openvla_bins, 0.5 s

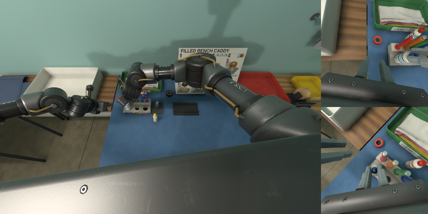R -209 -36 705, -41 20 89, 58 -70 42, 16. L -317 -16 703, 13 -6 99, 98 18 -12, 28. Camera 702, 0 -51 -86

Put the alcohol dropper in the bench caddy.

129 130 131 128 128 128 26 128 128 128 128 128 128 64
